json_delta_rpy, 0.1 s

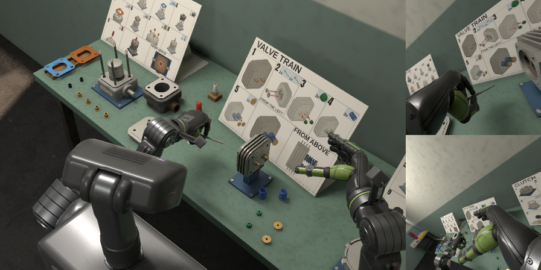R 424 -142 401, 3 97 -22, 100 -3 0, 96, tips 15 -12 123, 21 106 124, 4 106 125, -13 107 122, -28 104 102. L 540 256 96, 37 -6 -93, -91 -22 -35, 0, tips 18 -37 106, 19 -53 108, 7 -45 65, -10 -43 57, -22 -41 52. Base. Camera -231 -403 1127, 53 46 -71, 65 -76 0

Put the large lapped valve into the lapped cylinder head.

{"left": {"position": {"x": 3.6, "y": -5.9, "z": 3.1}, "rotation": {"roll": 0.3, "pitch": -1.7, "yaw": -3.2}}}
